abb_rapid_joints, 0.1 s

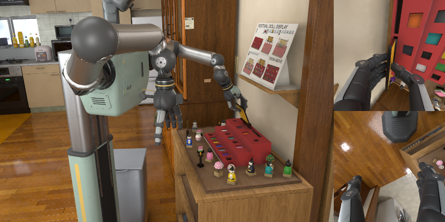R joints 121 48 -95 144 -84 27 97, 337 -185 369, 0 0 -100, 0 100 0, 126, tips 0 -75 145, 23 74 147, 0 74 147, -23 74 147. L joints 69 93 -81 113 -59 -29 134, 479 576 230, 43 31 -85, -74 -41 -53, 2, tips 0 11 145, 23 -9 147, 0 -9 147, -23 -9 147. Torso joints 781. Base. Camera 675 -1021 727, -35 88 -30, 93 36 -4
T_ROB_R: MoveAbsJ [121.1,47.9,-94.8,144.3,-83.6,27.0,97.0], vmax, fine, tool0;
T_ROB_R: g_MoveTo 126.1;
T_ROB_R: Set_thumb [0.0,-75.3,145.1];
T_ROB_R: Set_index [23.0,73.6,146.7];
T_ROB_R: Set_middle [0.0,73.6,146.7];
T_ROB_R: Set_ring [-23.0,73.6,146.7];
T_ROB_L: MoveAbsJ [69.4,92.9,-80.7,113.2,-59.2,-29.5,134.3], vmax, fine, tool0;
T_ROB_L: g_MoveTo 2.2;
T_ROB_L: Set_thumb [0.0,10.9,144.7];
T_ROB_L: Set_index [23.0,-9.0,146.9];
T_ROB_L: Set_middle [0.0,-9.0,146.9];
T_ROB_L: Set_ring [-23.0,-9.0,146.9];
Set_torso [781.3];
Set_base [0.0,0.0,0.0];

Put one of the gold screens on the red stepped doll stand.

T_ROB_L: MoveAbsJ [68.2,93.4,-81.9,114.3,-55.2,-31.9,133.0], vmax, fine, tool0;
T_ROB_L: g_MoveTo 0.0;
T_ROB_L: Set_thumb [0.0,4.6,141.7];
T_ROB_L: Set_index [23.0,-5.6,145.6];
T_ROB_L: Set_middle [0.0,-5.6,145.6];
T_ROB_L: Set_ring [-23.0,-5.6,145.6];
Set_base [0.1,0.0,0.0];
